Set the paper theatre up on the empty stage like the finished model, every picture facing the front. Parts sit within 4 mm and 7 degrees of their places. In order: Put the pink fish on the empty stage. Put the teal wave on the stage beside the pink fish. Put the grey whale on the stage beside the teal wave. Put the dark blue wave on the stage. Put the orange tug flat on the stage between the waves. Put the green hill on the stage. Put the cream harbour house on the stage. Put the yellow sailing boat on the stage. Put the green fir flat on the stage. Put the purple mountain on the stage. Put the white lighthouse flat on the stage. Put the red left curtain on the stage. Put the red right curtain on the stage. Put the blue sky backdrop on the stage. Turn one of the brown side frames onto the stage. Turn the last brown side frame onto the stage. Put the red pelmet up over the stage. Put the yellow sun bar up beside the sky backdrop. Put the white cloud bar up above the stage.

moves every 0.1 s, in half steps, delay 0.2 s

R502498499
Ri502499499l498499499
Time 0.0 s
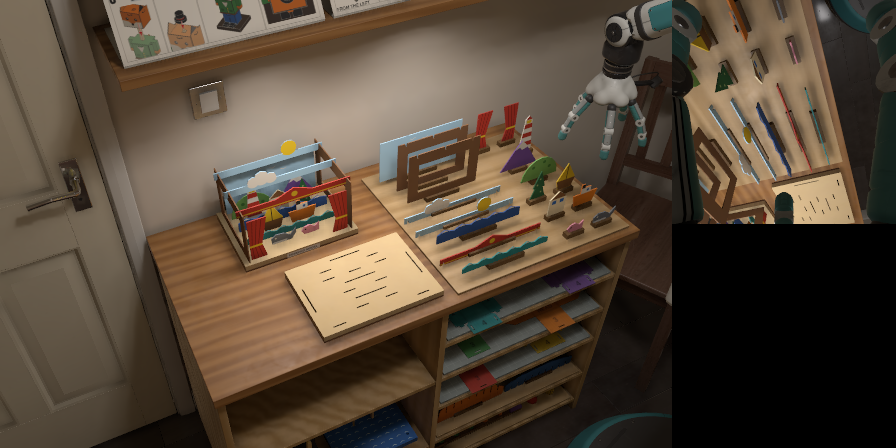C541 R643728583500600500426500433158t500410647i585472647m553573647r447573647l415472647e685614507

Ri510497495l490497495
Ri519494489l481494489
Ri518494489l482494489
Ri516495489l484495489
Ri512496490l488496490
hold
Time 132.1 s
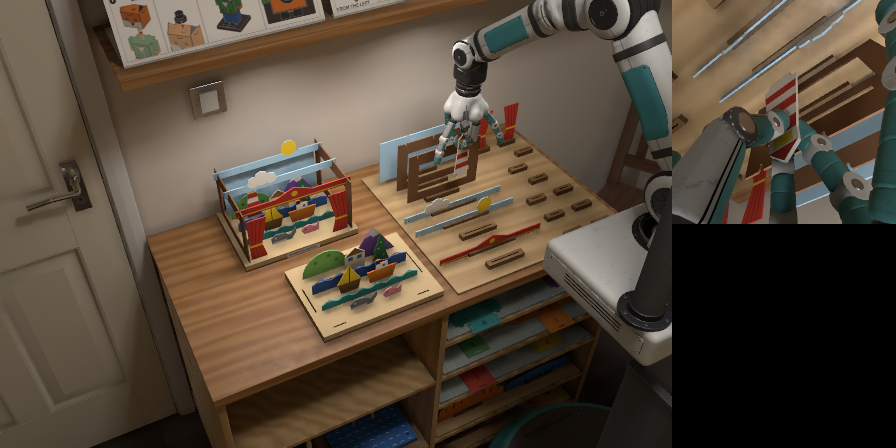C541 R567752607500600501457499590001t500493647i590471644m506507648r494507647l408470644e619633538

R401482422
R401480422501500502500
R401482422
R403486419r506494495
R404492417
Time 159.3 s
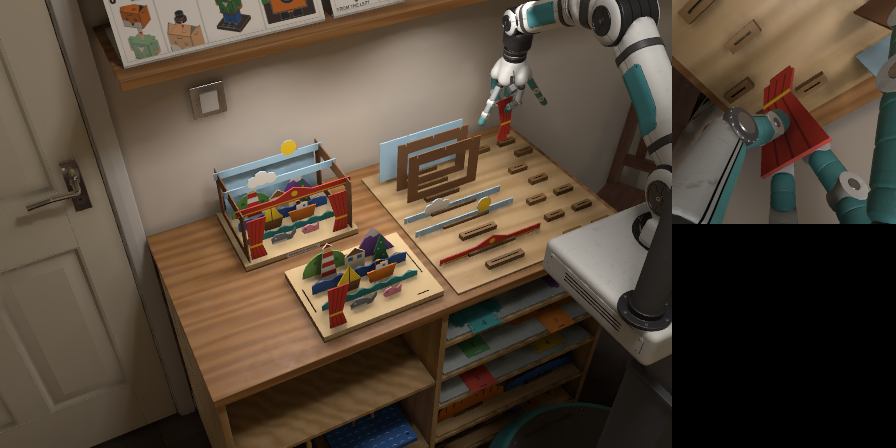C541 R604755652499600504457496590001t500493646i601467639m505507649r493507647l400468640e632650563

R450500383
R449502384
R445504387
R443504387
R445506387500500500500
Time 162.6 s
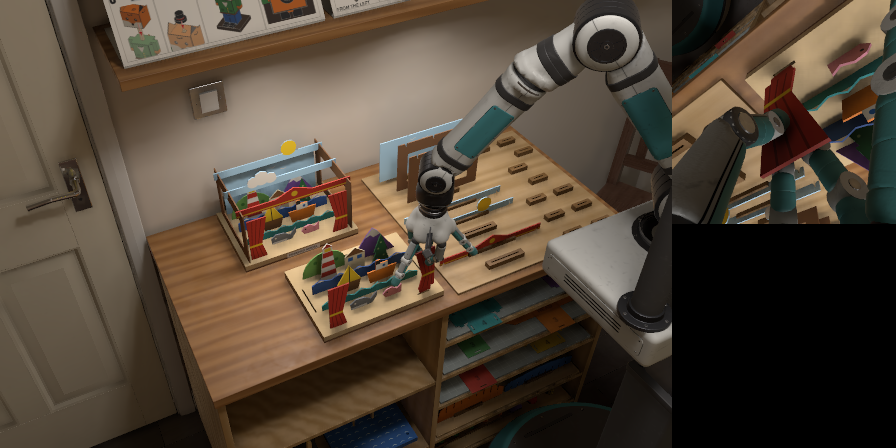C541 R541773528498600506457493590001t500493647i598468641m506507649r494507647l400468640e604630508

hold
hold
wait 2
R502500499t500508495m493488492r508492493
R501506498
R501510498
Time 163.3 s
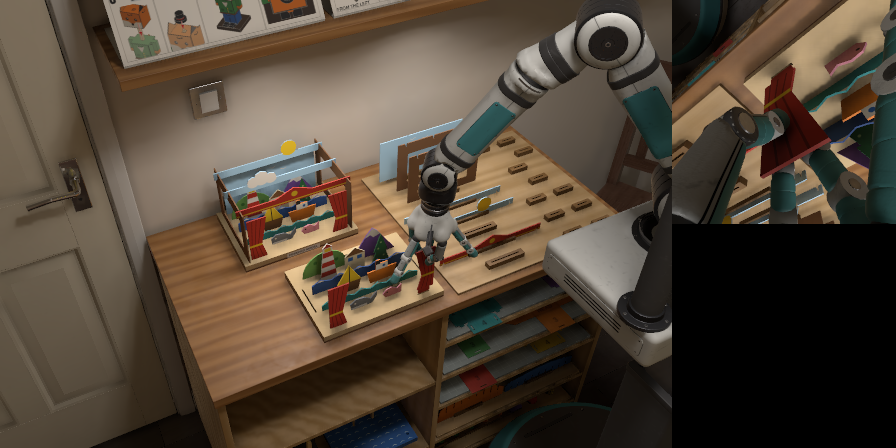C541 R541773528495600504460495591001t500493647i598468641m506507649r494507647l400468640e605629509

R502510499
R502508501
R504508501
R504508499
R502506499
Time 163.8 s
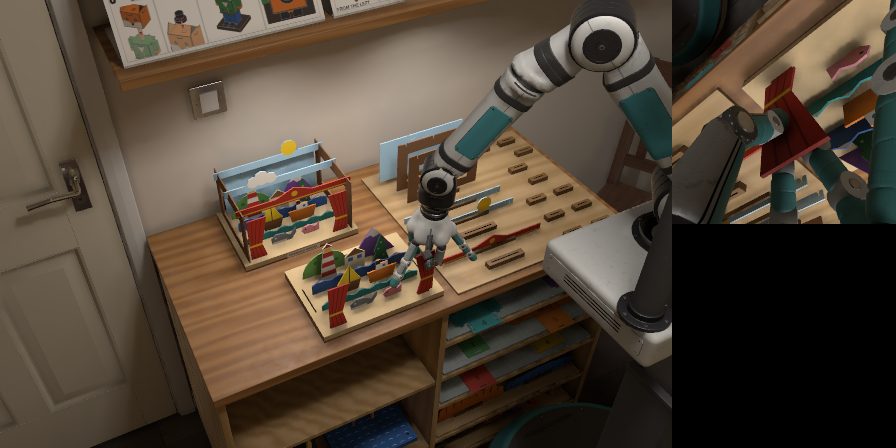C541 R541775528495600504460495591001t500492647i598468641m506506649r494507647l400468640e603631509

hold
hold
Rt500508496i501500499m493490493r506493495
Rt500504498m497496497r503497498
Rt500499500i501500500m500500499r500501500
Rm501501499
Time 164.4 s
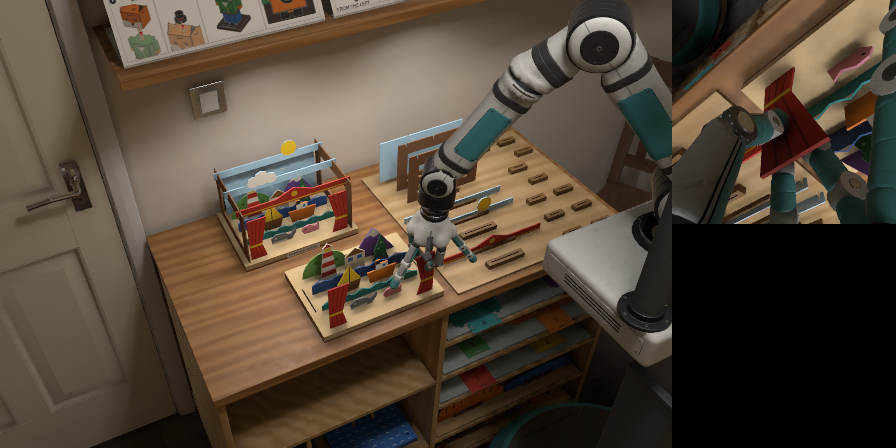C541 R541777528495600504460495591001t500492647i598468642m506506648r494507647l400468640e602631509

Rr500500499
Rt500499499m501501499r500500499
Rt500498500i500499500m501501500r499501500
R504498499t500494500i502499498m503505500r497504500l498499498
Rt500491500i508497494m504507499r496507500l494498495
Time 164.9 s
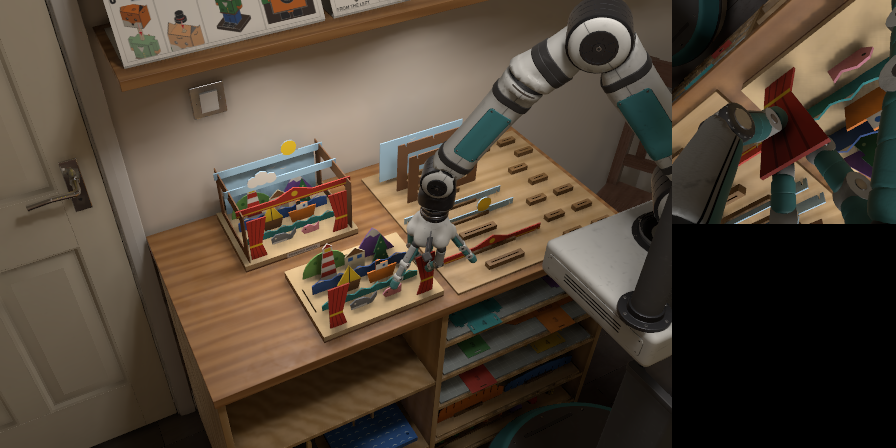C541 R541777528495600504460495591005t500490647i599468641m508508648r493508647l400468640e602632509

Rt500493500i509497492m503506499r497505500l495498496
Ri509497493l488496490
Ri505499496m500502500
Ri504499497
R502484499i504499496l493498494
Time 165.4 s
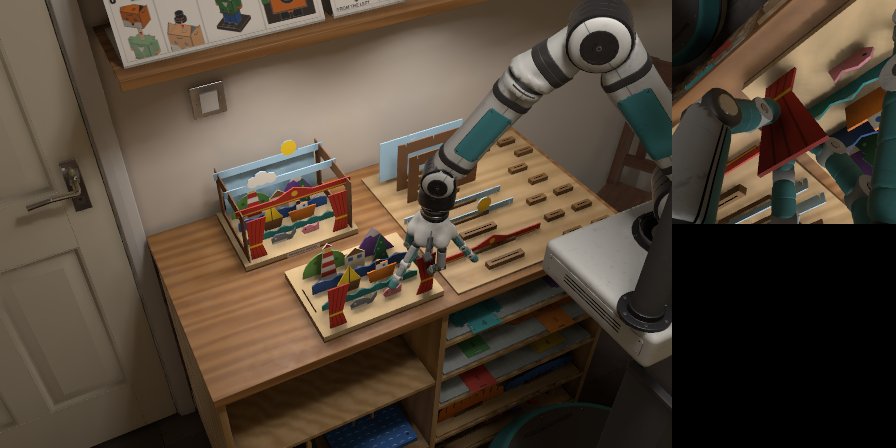C541 R541777528495600504460495591020t500482647i605465636m511514647r490514647l395466637e602631509

R502464499i506498495l496499496
R502442501i504499496l496499496
R502426508i504499496l497499497
R500424531i504499496l498499498
R500428560
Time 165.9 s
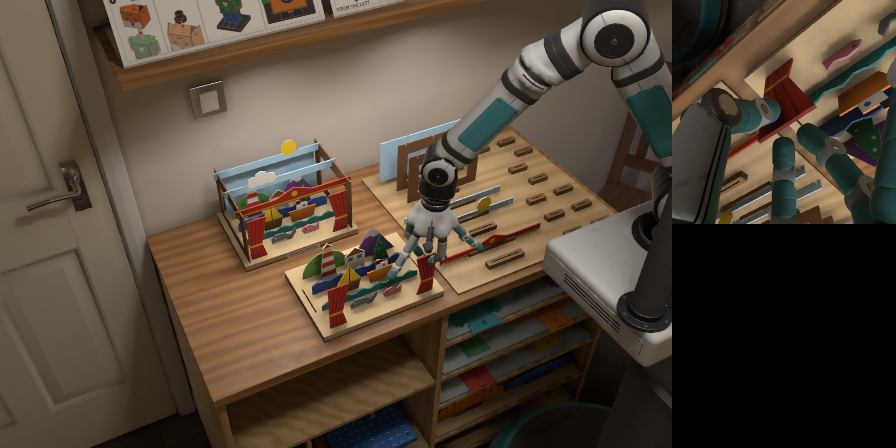C541 R541768529495600504460494591020t500482647i609464632m511515647r489514647l390465632e607628508

R498440590i504499496l496499497
R498454611
R499474623499498498500l498499498
R500490627499498498500
R503500628499500498500
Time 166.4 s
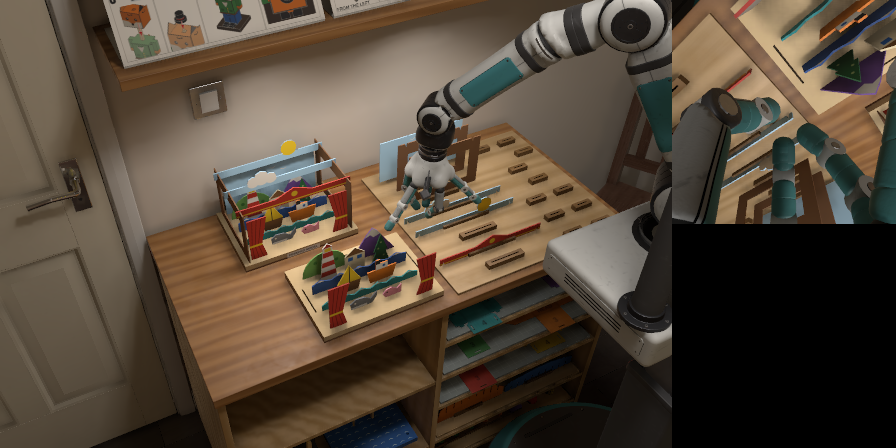C541 R541751551495600503459495591020t500482647i609465633m511515647r489514647l388464630e615624512

R505504627499500498500
R504504626499498498500
R502502626499498498500
R500502627499498496500
R498504627
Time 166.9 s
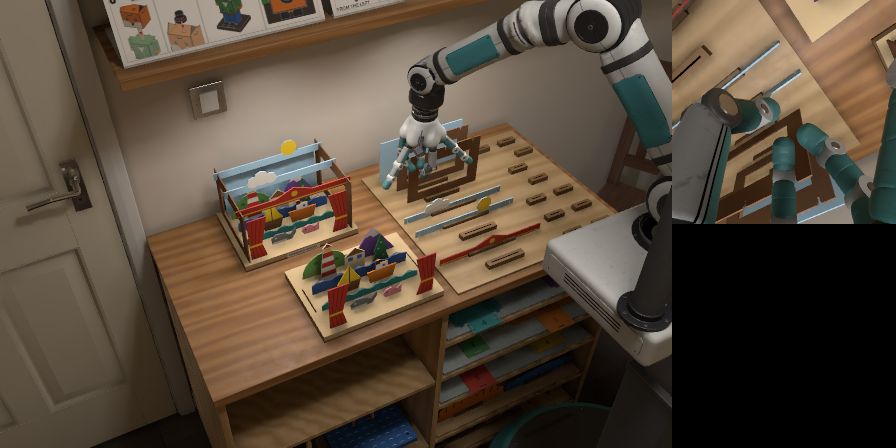C541 R541752587497600501458498591020t500482647i609465633m511515647r489514647l387463629e610633529

R500506627501498498500
R506508625
R518508624
R528510621
R532516605
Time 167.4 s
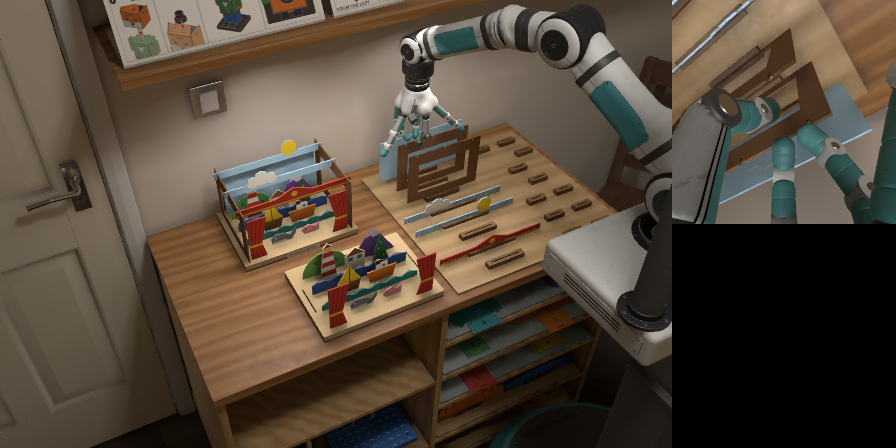C541 R542754623500600500456500590020t500482647i609465633m511515647r489514647l387463629e604652549

R532524584
R524530556
R514534527500500500500
R507524509
hold
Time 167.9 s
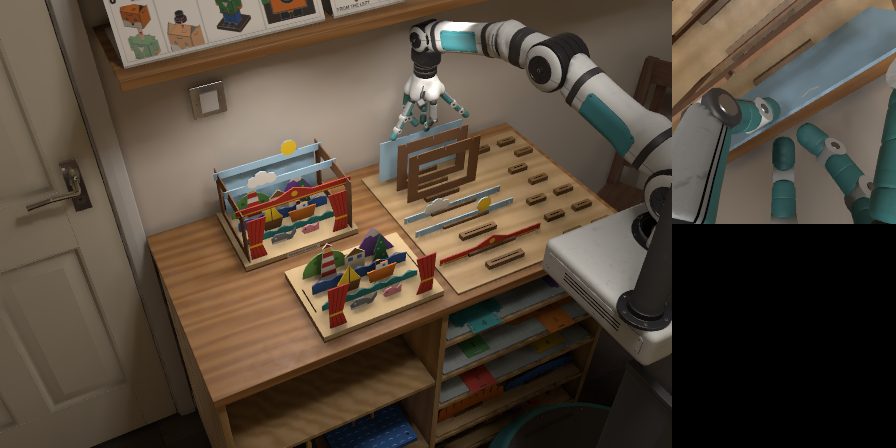C541 R549761646500600500457500590020t500482647i609465633m511515647r489514647l387463629e605673563

hold
hold
hold
R502512499t500503500m498497500r502498500
R502524499t500505500m497495500r503496500
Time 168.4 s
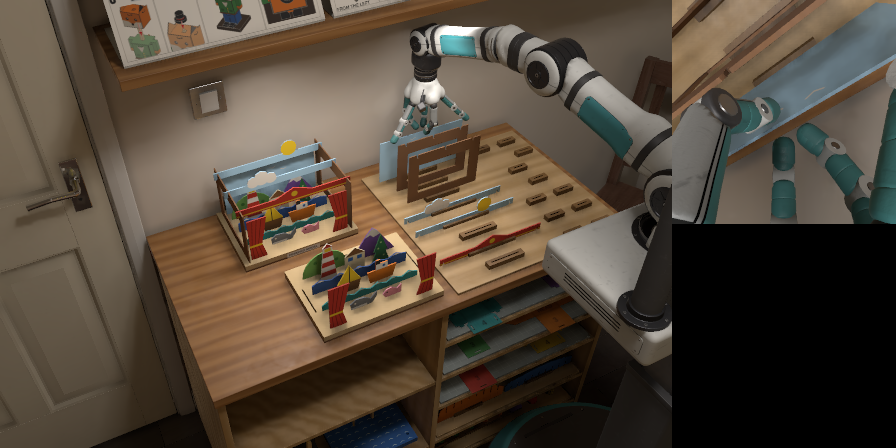C541 R549763647500600500457500590020t500482647i609465633m511515647r489514647l387463629e605677565

R502524499t500505500
R502516499t500505500m496495500r504495500
R504508499t500505500m496495500r504495500
R504502499t500505500m496495500r504495500
Rt500506499m495493501r505494501
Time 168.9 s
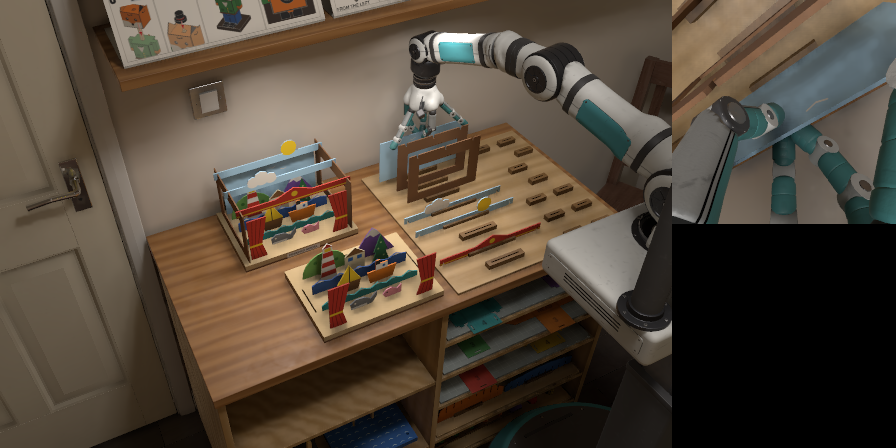C541 R549769647500600500457500590009t500488647i609465633m507510647r493510647l387463629e604680565

Rt500506500r505494501
Rt500504498i503499497m496496496r504496496
Rt500507495i501499499m494493492r506493492l503501502
R503492497t500510492i497501502m492491490r508491490l506502505
R503478497i495501504l506502505
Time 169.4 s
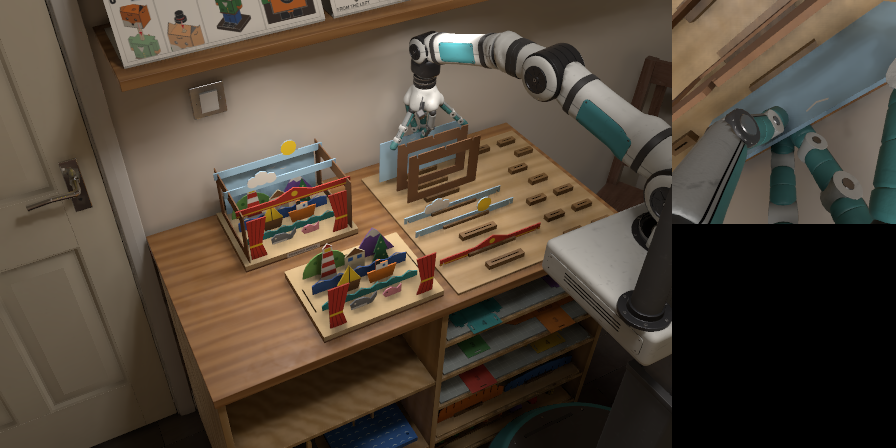C541 R549769647500600500457500590002t500491648i609465633m506507650r494507650l388463630e604680565

R504462499t500508495i494502505l506502505
R507454502i496501503l506502505
R522452512l506502505
R542454525i498501501l506502504
R568464543502500501500l506502504
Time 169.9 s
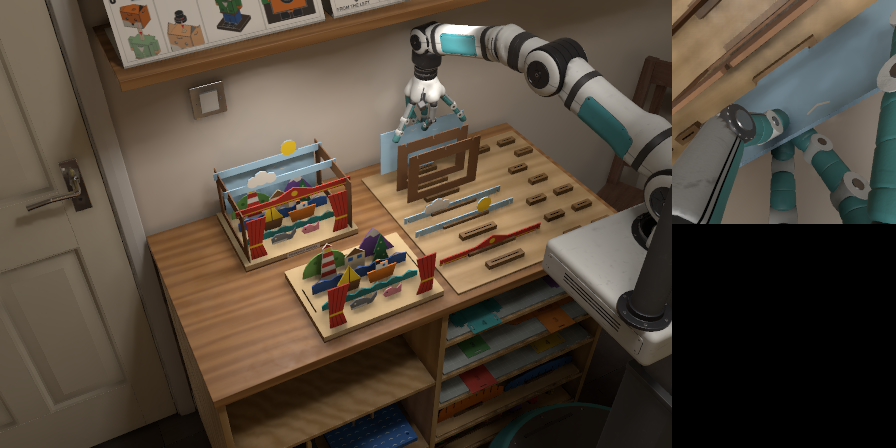C541 R550761648500600500456500590001t500492646i601467639m506507648r494507648l396466637e605677565

R588476556i498501501l505502503
R605484562502500501500i496501503r507492493l505502503
R610492560i495502503l505502503
R614496551
R620500541i500500499m493492494l504501502
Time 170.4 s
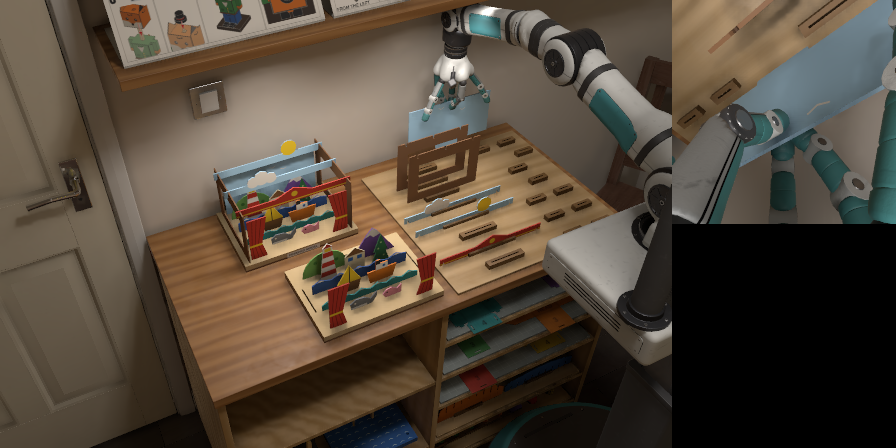C541 R572754662499600501457498590001t500493646i598468641m506507648r494507648l404469642e615674569

R624502527499500498500i499500500
R624504513498500499500i497501501
R613504487498500499500i495501502r507492494l502501501
R600500464
R579496440i497501502
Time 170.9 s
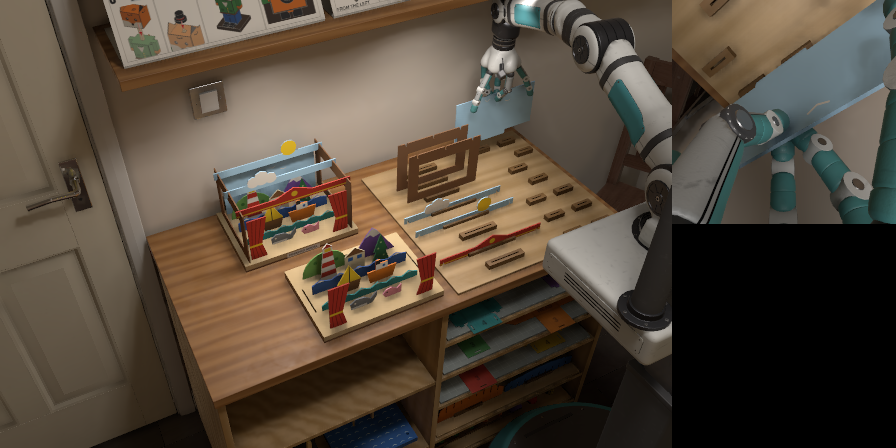C541 R605756670499600500457500590001t500493646i593470643m506507648r494507647l408470644e630670574

R559494423
R541492410
R515492392
R487490381
R455490386
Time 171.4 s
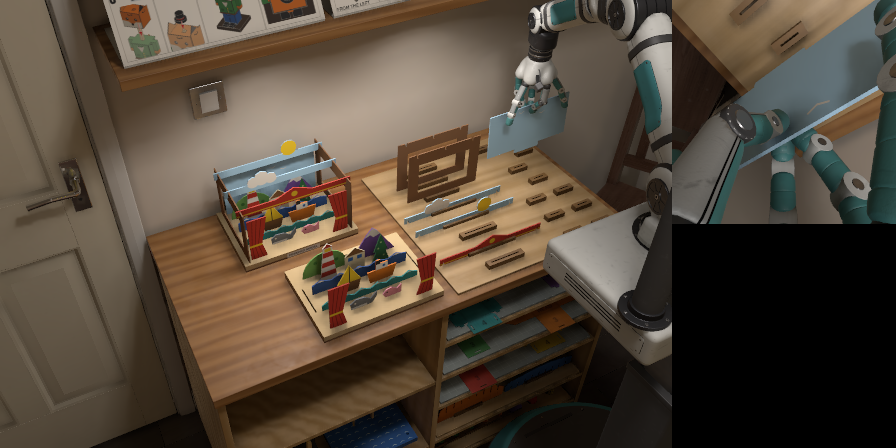C541 R622755650500600501456499590001t500493646i590471645m506507648r494507647l410471645e639648563

R431492397
R412494410
R403494419
R396494427500500500500
R394496434501500502500
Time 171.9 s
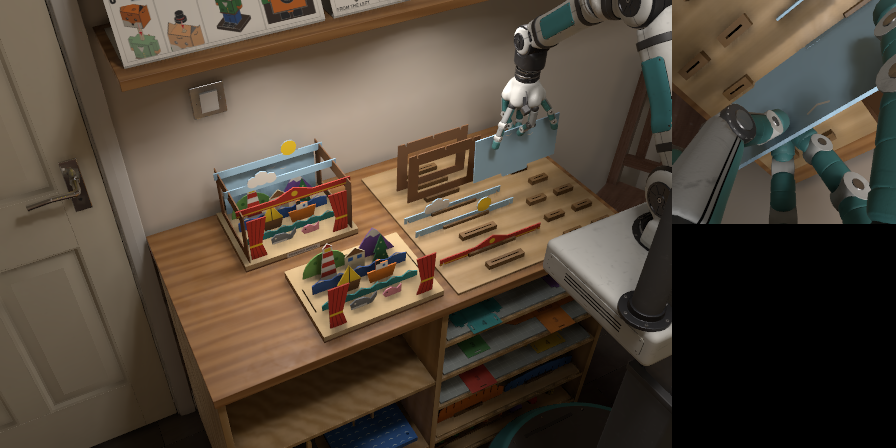C541 R605753622500600500457500590001t500493646i589471645m506507648r494507647l410471645e635632545

R391498439
R391500439501500502500
R391500439
R392500441
R392502441501500502500
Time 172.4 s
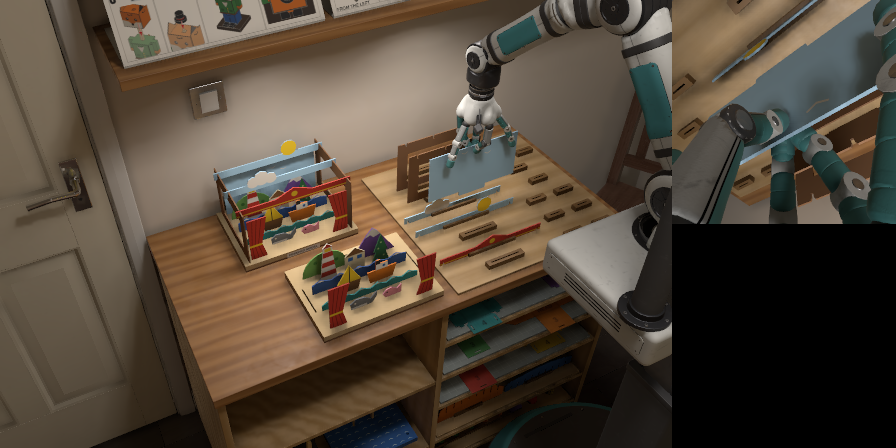C541 R574753604500600502457499590001t500492646i589471645m506507648r494507647l410471645e624630537

R392504441
R391504439
R393504439501500502500t500509495l501500500
R395506438
R395506438
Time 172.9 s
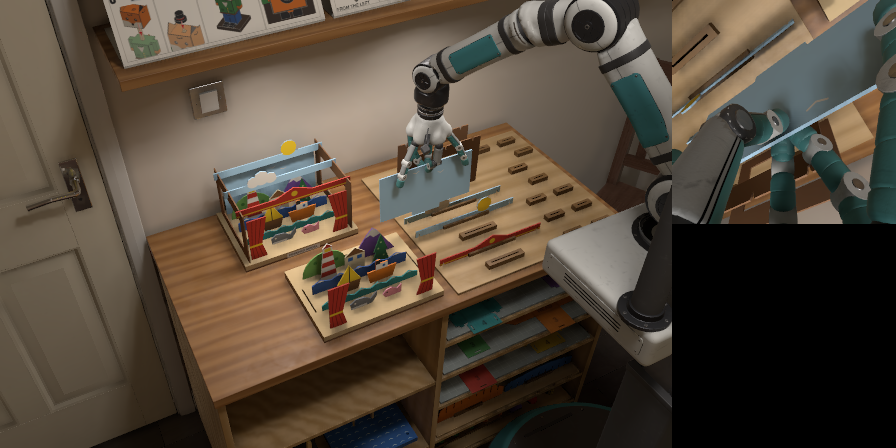C541 R543754588500600502457498590001t500492646i589471645m506507648r494507647l410471645e610635532

R393508437
R395510436
R399514437501500504500
R405516442
R422518451
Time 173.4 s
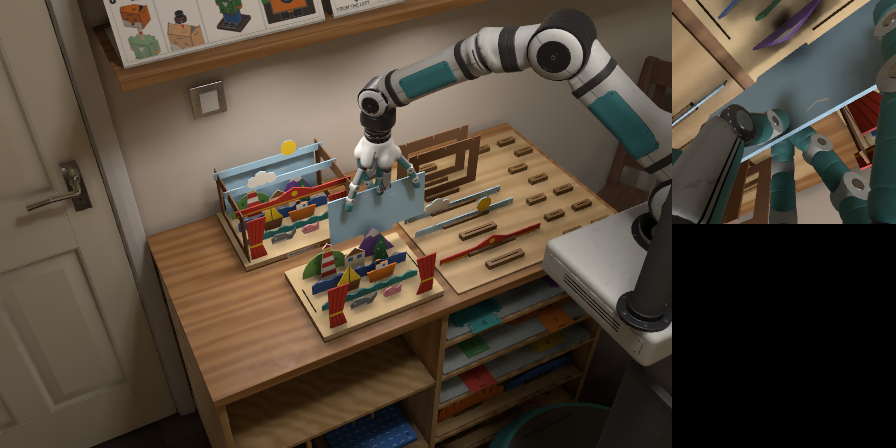C541 R512758571500600503457498590001t500492646i589471645m506507648r494507647l411471645e594645527

R442522462
R466524476
R485522490
R497510497
hold
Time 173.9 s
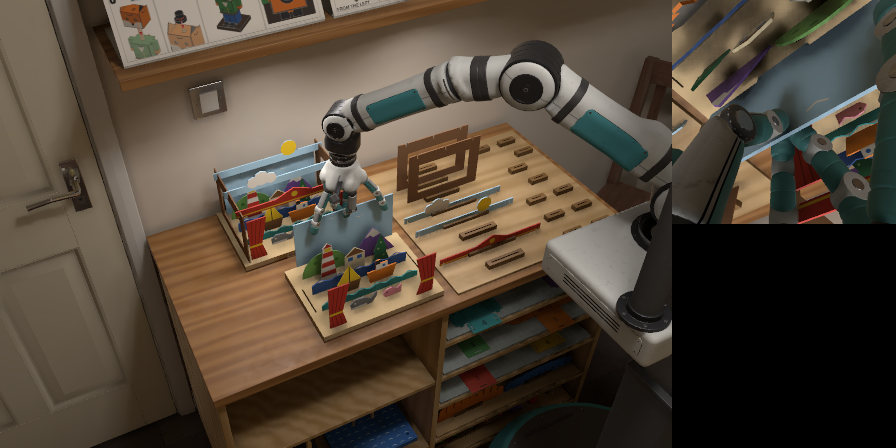C541 R495764560499600503457497590001t500492646i589471645m506507648r494507647l411471645e582657523

hold
hold
R504496499504500501500
R504496499509500502500
R504496499507500502500m494493495r508491494
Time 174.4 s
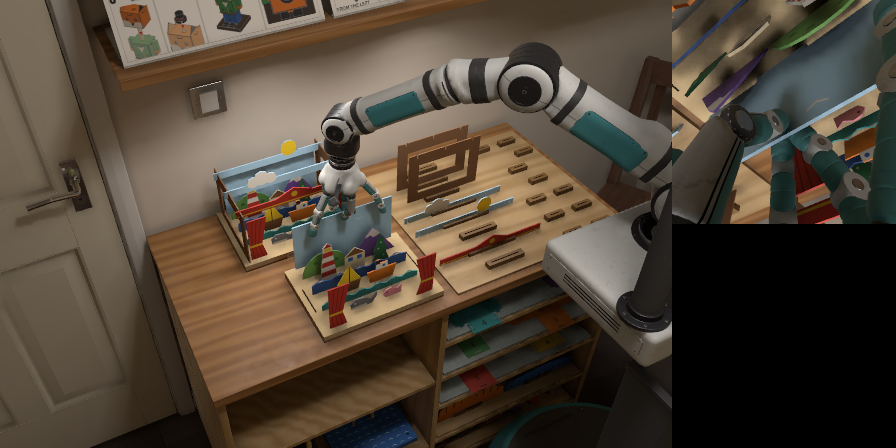C541 R495765560498600503457496590001t500492646i589471645m506507648r494507647l411471645e581658523

hold
hold
hold
Rt500509494m493492493r508491493
hold
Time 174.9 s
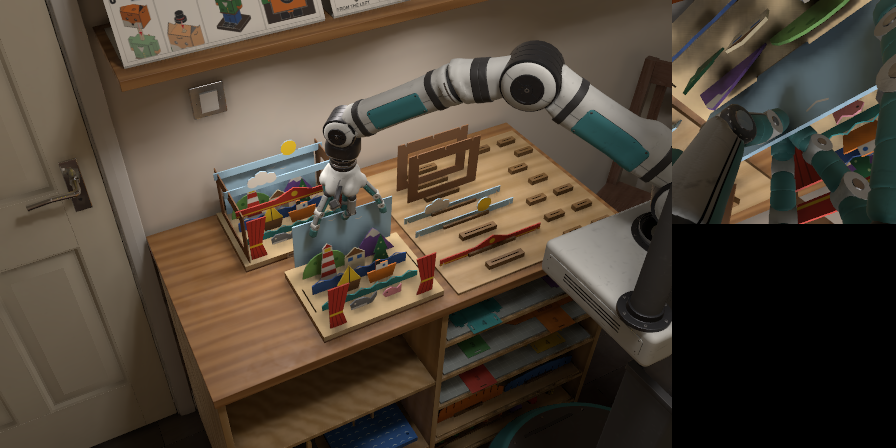C541 R495765560498600507457492590001t500492646i589471645m506507648r494506648l411471645e582657522

hold
R504500499
R504504499
R504508501
R504510499
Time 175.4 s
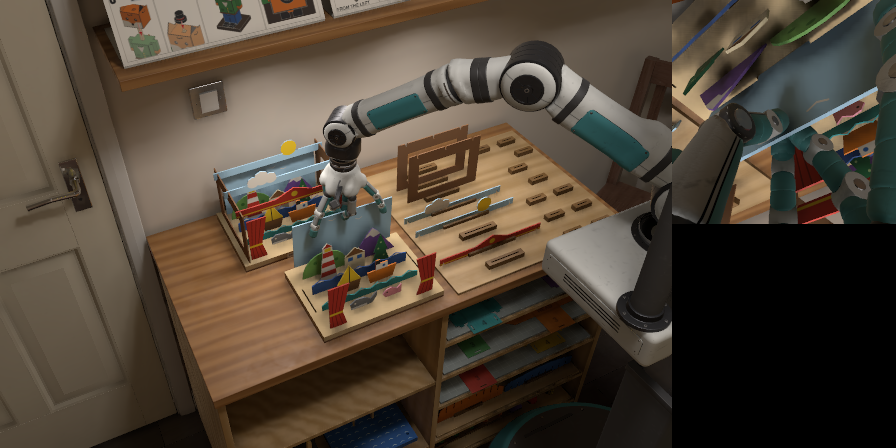C541 R495766560498600507457492590001t500492646i589471645m506506647r494506647l411471645e582657522

R504496499
R506496498
hold
hold
hold
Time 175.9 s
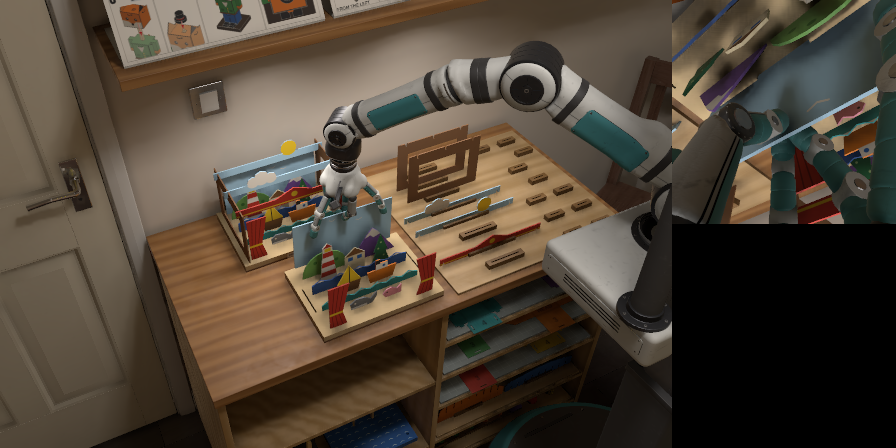C541 R495766560497600507457492590001t500492646i589471645m506506647r495506647l411471645e582657522

hold
R504496499
R502494499
R500494500501500498500t500508496r507491493
R500496500503500495500
R502498499503500495500
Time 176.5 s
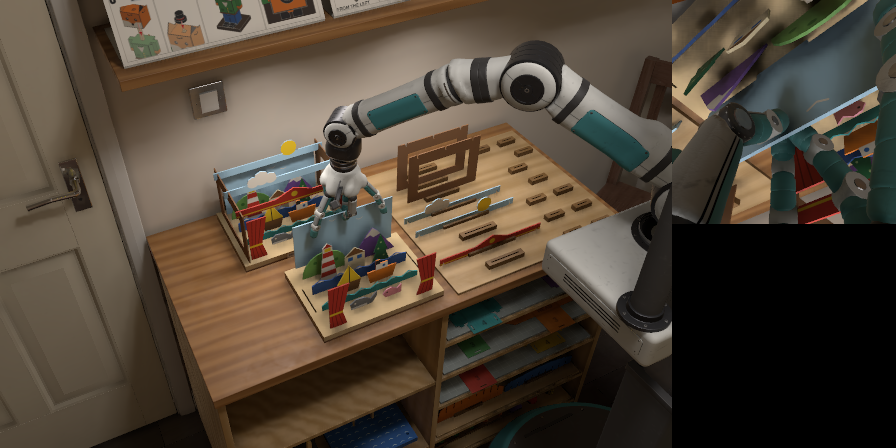C541 R495765560498600507457492590001t500492646i589471645m506506647r495506647l411471645e582657522

hold
hold
hold
hold
hold
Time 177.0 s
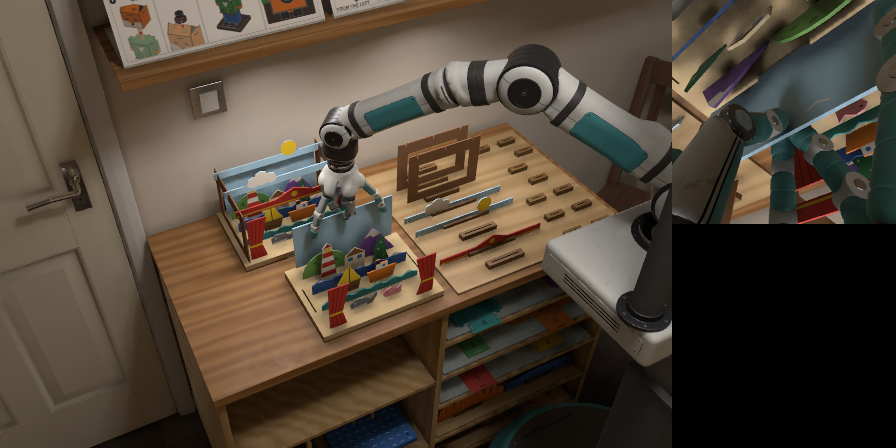C541 R495765561501600509457492590001t500492646i589471645m506506647r494506647l411471645e581659522

hold
R502496499498500501500
R502496499496500499500
hold
R502496499498498501500
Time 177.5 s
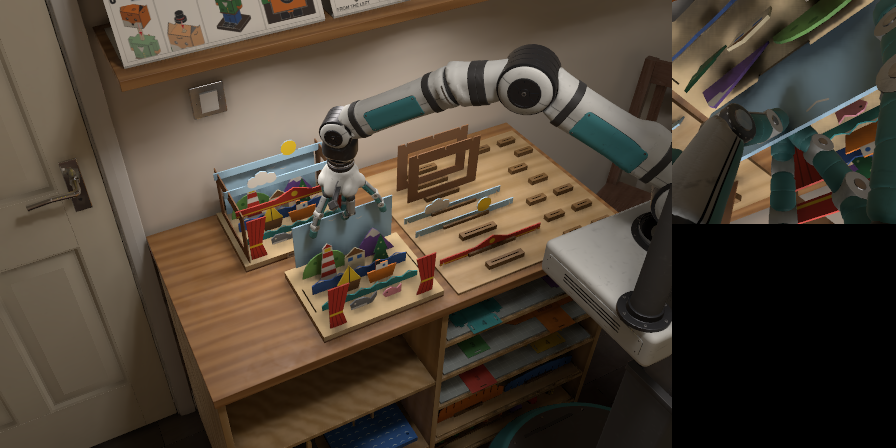C541 R495765561501600508457493590001t500492646i589471645m506506647r494506647l411471645e581659522

hold
hold
Rr508490492
hold
R504498499
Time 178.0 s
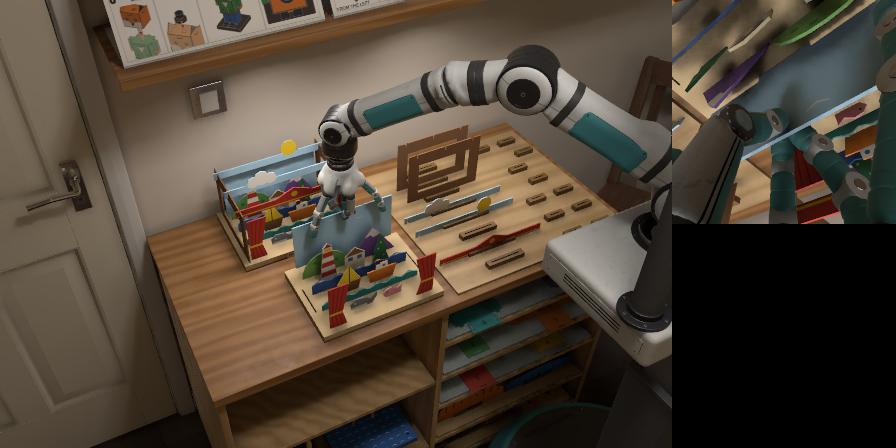C541 R495765561501600506456495590001t500492646i589471645m506506647r494506647l411471645e581659523

hold
hold
hold
R503500497
R503504495
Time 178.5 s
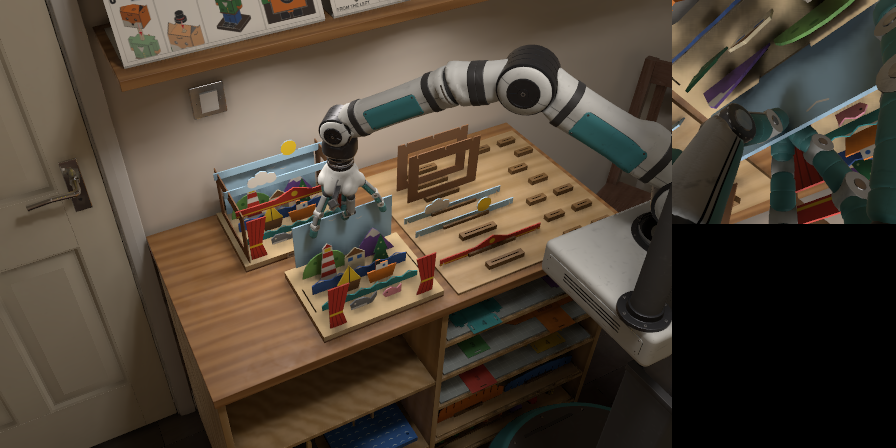C541 R495765561501600506456495590001t500492646i589471645m506506647r494506647l411471645e581659523

R503506495
R504506499
R502508501498500501500
R503508503
R502508501
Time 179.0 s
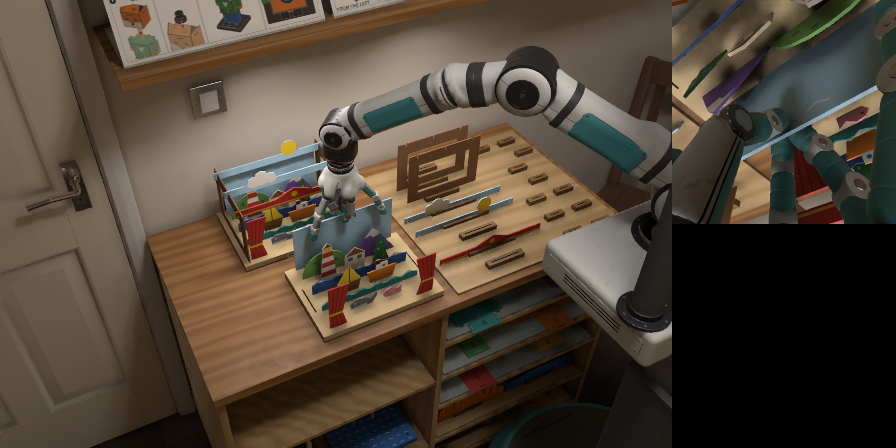C541 R495767560501600506456495590001t500492646i589471645m506506647r494506647l411471645e580660523

R502506499
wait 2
Rt500505497m495495496r505493495
Rt500501499m499499499r501498499
Rt500499500m500501500r500501500
Rm501501500r500501500
Rt500499500r500501500
Rt500499500m500501500r500501500
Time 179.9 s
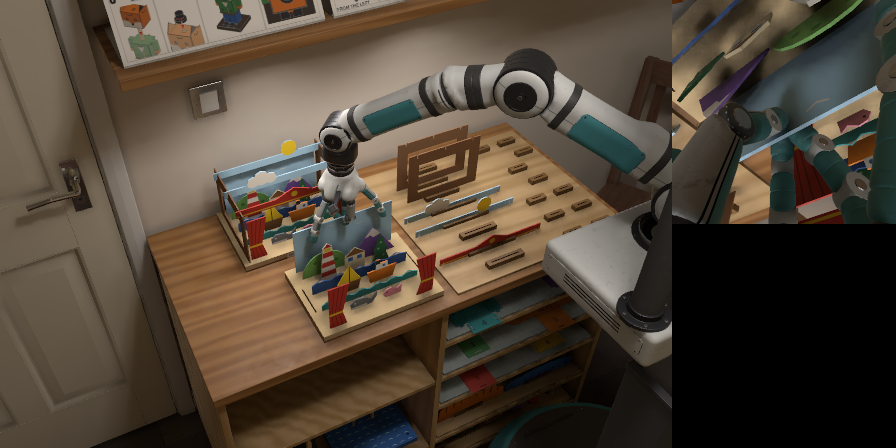C541 R495769561501600505456496590004t500490646i589471645m507507647r493507647l411471645e580661523

Rt500496499m502503499r498502499
Rt500492499i510497495m503506499r496506499l490497495
Rt500493500i516495490r496506499l487496492
Ri516495489l487496492
Rm501503501l487496491
Ri509497492l488496491
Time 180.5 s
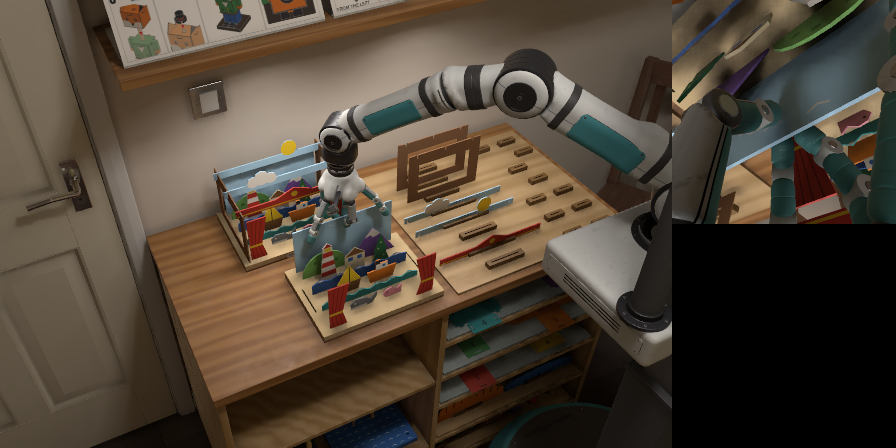C541 R495769561501600505456496590017t500483646i600468640m510513646r490512646l402468640e580661523

R504492499i507498494r500501500
R504476499l495498495
R507456504i503499497
R521440517
R539434535
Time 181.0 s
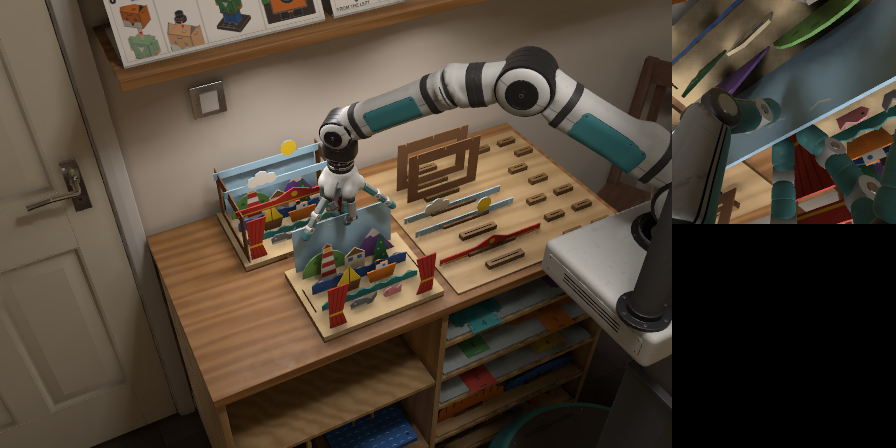C541 R495766561501600505456495590020t500482646i611464630m511515647r489514646l389464630e580660523

R561442555498500501500
R578454571496500501500
R587466579
R590474583498500499500
R590478583498500499500
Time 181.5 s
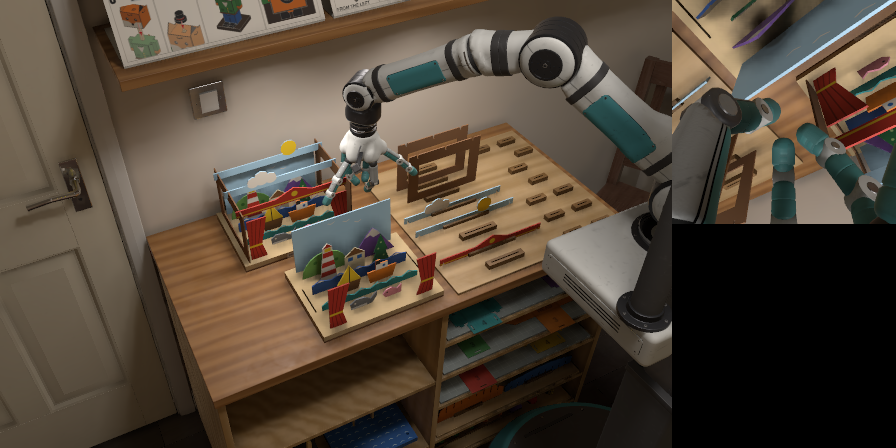C541 R510752575500600504456496590020t500482646i612464629m511515647r489514646l388463629e591648527

R590482583498500499500
R592492582498502499500
R592502582498502501500
R589516579498500501500
R581528575
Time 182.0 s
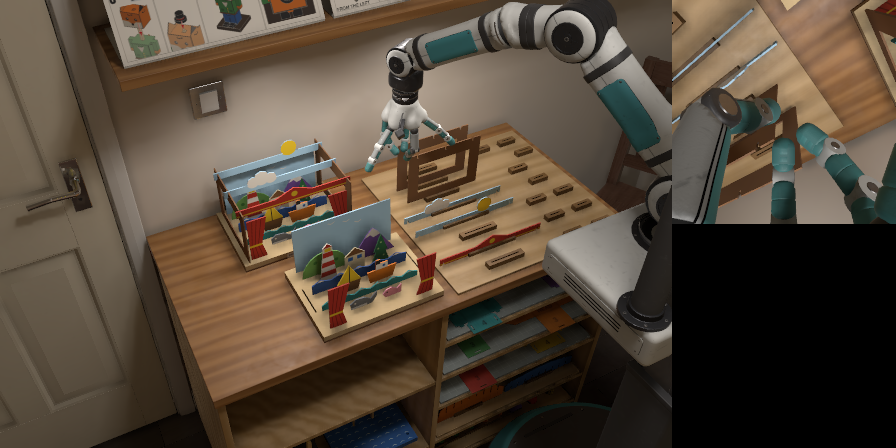C541 R534748598500600501457499590020t500482646i612464629m511515647r489514646l388463629e603642536

R570534563
R556530551
R541524534
R526518520
R513508509
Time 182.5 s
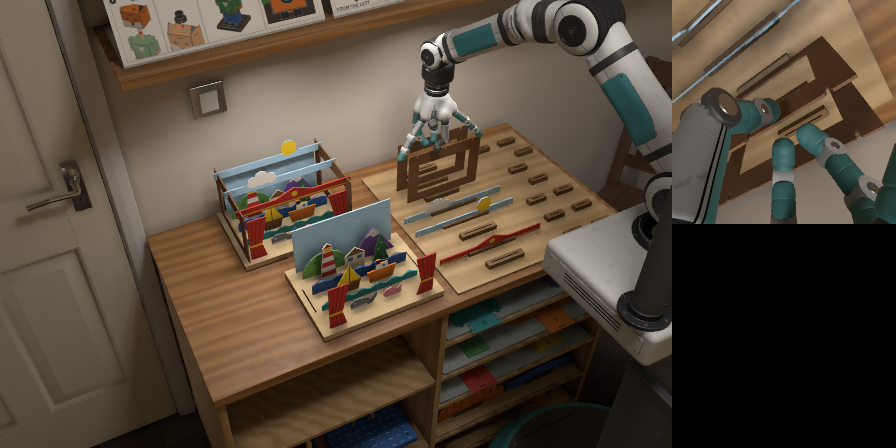C541 R553756616500600500457500590020t500482646i612464629m511515647r489514646l388463629e610644546

R504500501
hold
hold
hold
R502518499m499499499
R502536499t500504500m497496499r502498500
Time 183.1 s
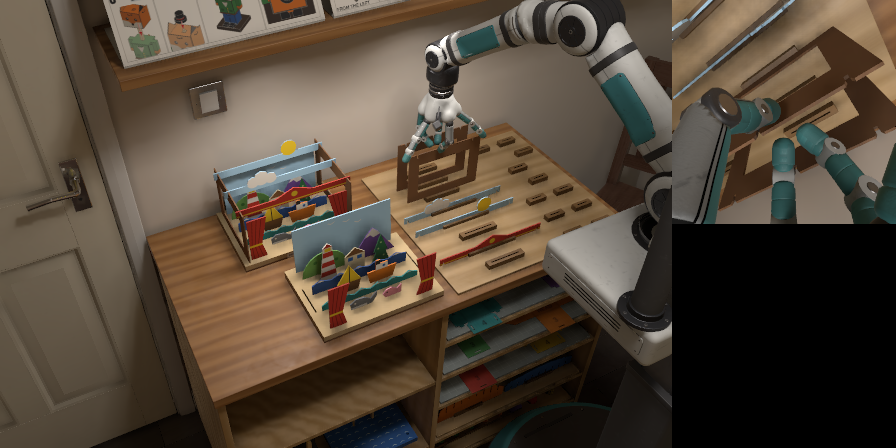C541 R555758618500600500457500590020t500482646i612464629m511515647r489514646l388463629e611645547

R502538499m497496500r503497500
R502528499t500505500
R502516499t500505500m497496500r503496500
Rt500505500m497496500r503496500
Rt500505500m497496500r503496500
